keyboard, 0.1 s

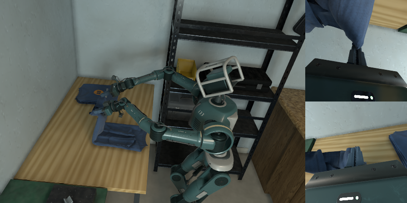R -261 958 1471, -87 49 -5, -6 0 100, 2. L -267 953 1267, -87 47 15, -17 0 -98, 4. Base. Camera 2025, 5 55 83, 100 -9 0

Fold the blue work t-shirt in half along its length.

R> d2 w2 q1 j1 x2 L> d2 s3 e1 j1 x4
